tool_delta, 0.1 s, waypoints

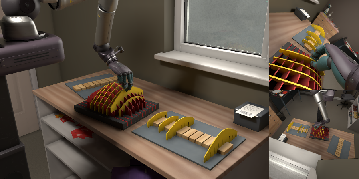R -57 491 1260, 8 99 -9, 77 -12 -63, 0, tips 14 41 124, 24 54 124, 6 54 125, -10 43 56, -22 42 51. Base. Camera 632, -1 37 93, 100 4 0

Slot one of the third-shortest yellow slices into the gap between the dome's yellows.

R500500505500500500501t501511496i499495499m500494498r500499500l500500500 B500501500
